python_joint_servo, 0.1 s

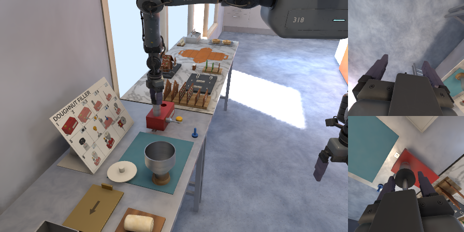R joints -44 89 -82 91 36 -2 146, -153 -600 168, -1 0 -100, -84 -54 0, 63. L joints 19 -7 -36 88 19 -107 18, 463 -5 270, 0 0 -100, 0 -100 0, 94. Torso joints 721. Base. Camera 1027 -455 827, -84 -4 -54, -5 100 0
right.servo_j([-0.766, 1.551, -1.437, 1.594, 0.628, -0.030, 2.550])
right.gripper.move(0.063)
left.servo_j([0.323, -0.117, -0.634, 1.531, 0.336, -1.876, 0.315])
left.gripper.move(0.094)
torso.move(0.721)
base.move(0.000, 0.000, 0.000)

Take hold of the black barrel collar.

right.servo_j([-0.763, 1.551, -1.440, 1.596, 0.627, -0.035, 2.073])
